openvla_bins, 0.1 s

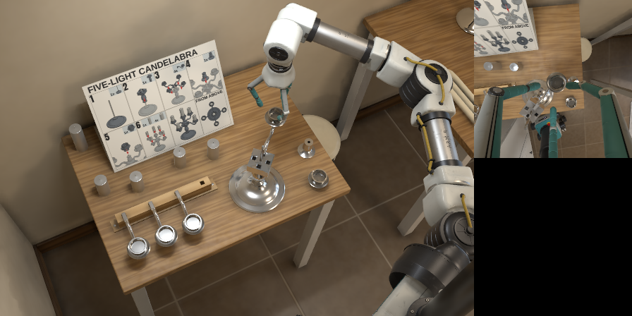R 105 -146 1563, -1 43 90, 98 16 -7, 63, tips 0 -38 199, 33 19 199, -32 19 199. Base. Camera 1552, 4 -50 -86

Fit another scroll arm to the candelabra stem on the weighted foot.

116 142 120 127 138 150 92 128 128 128 128 128 128 128 128 128 128 128 128
